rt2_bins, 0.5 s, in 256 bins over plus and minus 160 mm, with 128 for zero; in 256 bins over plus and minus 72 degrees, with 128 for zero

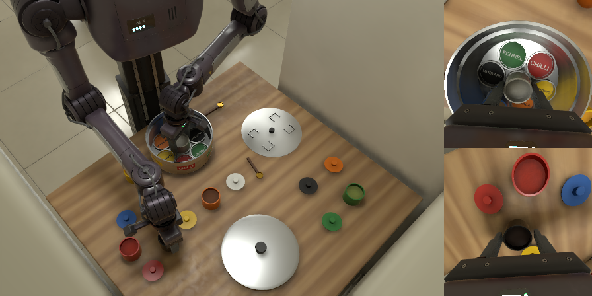R 447 -158 893, -1 0 -100, -100 -4 1, 67. L 174 6 897, 0 0 -100, 50 -87 0, 57. Base. Camera 907 -237 2016, -48 26 -84, 47 88 0

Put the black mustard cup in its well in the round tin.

0 128 128 131 128 128 128 150 128 128 153 128 128 128 111 128 128 128
